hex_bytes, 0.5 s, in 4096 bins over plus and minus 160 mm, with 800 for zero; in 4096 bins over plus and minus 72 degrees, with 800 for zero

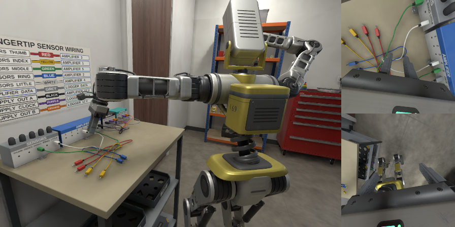R 419 36 987, 0 100 0, 98 0 20, 110. L -344 283 712, -29 94 -21, -58 0 81, 30. Base. Camera 388, 1 27 96, 100 -4 0

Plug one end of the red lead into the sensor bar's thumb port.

80080080080080080000099E476A608D881B5D0BA8800800800
